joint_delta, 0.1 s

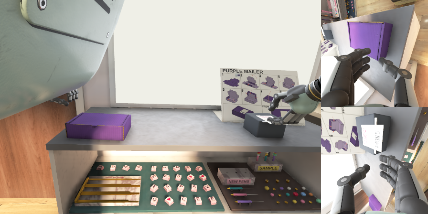R joints 101 101 -122 94 -22 10 -103, 522 -611 849, 74 13 -67, -66 -10 -75, 22, tips 0 -20 145, 23 19 147, 0 19 147, -23 19 147. L joints 89 39 -105 65 -55 41 32, 638 180 849, -4 -64 -77, 5 77 -64, 19, tips 0 19 145, 23 -18 147, 0 -18 146, -23 -18 147. Torso joints 670. Base. Camera -57 -166 1029, 96 -4 -28, -4 -100 4

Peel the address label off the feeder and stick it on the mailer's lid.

R481501477416577597479501t500499500i500500500m500500500r500500500 L500500500499500500500501t500500500i500500500m500501500r500500500 B500500500
